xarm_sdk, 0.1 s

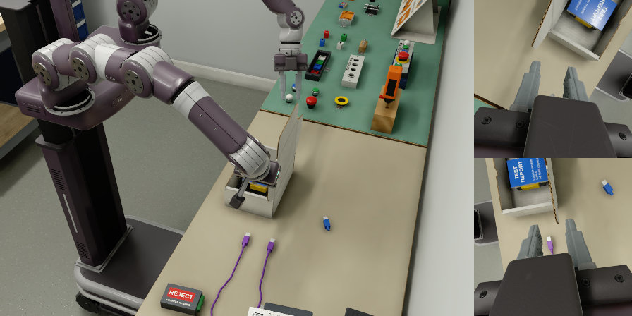R 606 -190 227, 0 57 -82, 100 0 0, 34. L 563 180 230, 18 -41 -89, -94 -33 -4, 34. Base. Camera 855 -1011 1059, -27 70 -66, 93 36 0
right.set_servo_cartesian([605.6, -190.5, 226.5, -179.8, -34.5, 90.2])
right.set_gripper_position(304)
left.set_servo_cartesian([562.7, 180.0, 229.7, -177.2, -26.6, -72.2])
left.set_gripper_position(305)
base.move(0.0, 0.0, 0.0)

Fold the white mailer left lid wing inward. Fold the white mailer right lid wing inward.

right.set_servo_cartesian([605.7, -190.5, 226.4, -179.7, -34.5, 90.1])
left.set_servo_cartesian([584.3, 176.5, 226.2, -178.0, -29.6, -79.8])
base.move(0.1, -0.1, 0.0)
